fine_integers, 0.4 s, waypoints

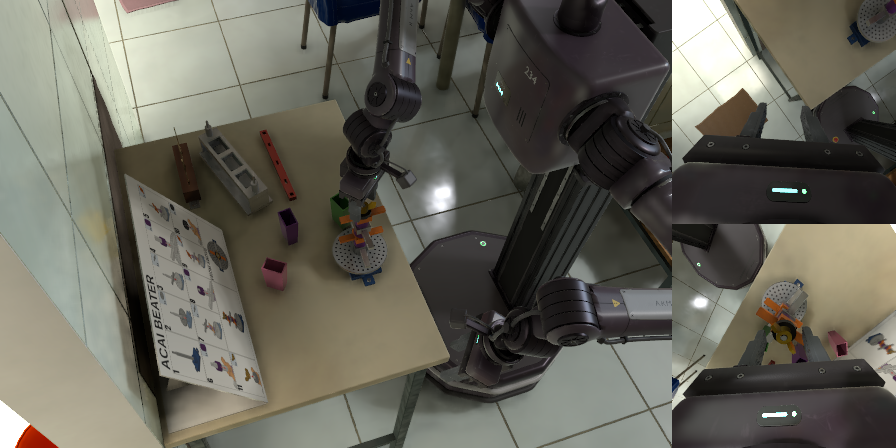R 445 48 202, 0 0 -100, 75 67 0, 51. L 401 394 183, 32 -28 -90, -64 -77 1, 48. Base. Camera 731 748 1240, -18 -54 -83, -95 31 0
44513,4773,20165,-12833,-28655,40,5107,40061,39370,18259,27466,-9978,6109,4836,0,0,0

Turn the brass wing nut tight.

44462,4735,20182,-12858,-28658,58,4506,40071,39374,18256,27464,-9982,6109,4836,40,-39,-1
